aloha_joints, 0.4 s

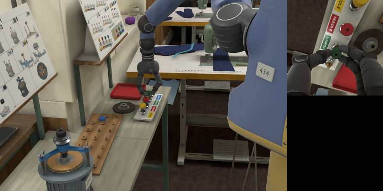R joints 62 137 -112 110 -44 5 95, -61 -859 80, 0 -1 -100, 83 -55 0, 17, tips 0 -20 176, 15 20 178, -15 19 178. Torso joints 745. Base. Camera 1063 538 936, -55 -71 -44, -78 63 -4
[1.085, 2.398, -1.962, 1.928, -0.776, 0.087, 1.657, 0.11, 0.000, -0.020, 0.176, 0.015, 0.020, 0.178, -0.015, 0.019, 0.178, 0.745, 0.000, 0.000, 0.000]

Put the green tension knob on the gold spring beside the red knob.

[1.183, 2.419, -1.955, 1.916, -0.876, 0.066, 2.233, 0.02, 0.000, 0.003, 0.166, 0.015, 0.002, 0.171, -0.015, 0.000, 0.171, 0.746, 0.000, 0.000, 0.000]
